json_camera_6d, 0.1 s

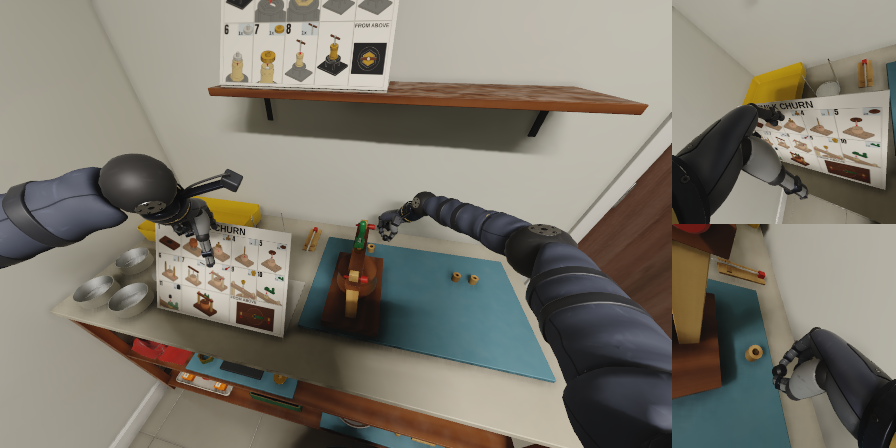R 188 47 841, 1 78 63, -63 -48 61, 4, tips 15 34 124, 15 63 125, 7 44 68, -10 40 60, -20 40 54. L -270 39 480, 0 78 63, 41 57 -71, 96, tips 15 13 123, 24 -106 124, 6 -106 125, -10 -40 66, -21 -39 59. Base. Camera 648, 0 -78 -63
{"right": {"position": [0.188, 0.047, 0.841], "rotation": [-0.779, 0.401, -0.482, -0.627, -0.485, 0.610], "gripper": 0.004, "thumb": [0.015, 0.034, 0.124], "index": [0.015, 0.063, 0.125], "middle": [0.007, 0.044, 0.068], "ring": [-0.010, 0.040, 0.060], "little": [-0.020, 0.040, 0.054]}, "left": {"position": [-0.270, 0.039, 0.480], "rotation": [0.913, -0.260, 0.316, 0.409, 0.571, -0.712], "gripper": 0.096, "thumb": [0.015, 0.013, 0.123], "index": [0.024, -0.106, 0.124], "middle": [0.006, -0.106, 0.125], "ring": [-0.010, -0.040, 0.066], "little": [-0.021, -0.039, 0.059]}, "base": [0.000, 0.000, 0.000]}

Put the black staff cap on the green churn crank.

{"right": {"position": [0.187, 0.011, 0.809], "rotation": [-0.783, 0.393, -0.483, -0.622, -0.489, 0.611], "gripper": 0.000, "thumb": [0.016, 0.048, 0.120], "index": [0.017, 0.049, 0.121], "middle": [0.007, 0.044, 0.066], "ring": [-0.010, 0.040, 0.058], "little": [-0.020, 0.040, 0.053]}, "left": {"position": [-0.270, 0.039, 0.480], "rotation": [0.913, -0.260, 0.316, 0.409, 0.572, -0.711], "gripper": 0.096, "thumb": [0.015, 0.013, 0.123], "index": [0.024, -0.105, 0.124], "middle": [0.006, -0.106, 0.125], "ring": [-0.010, -0.040, 0.067], "little": [-0.021, -0.039, 0.059]}, "base": [0.000, 0.000, 0.000]}
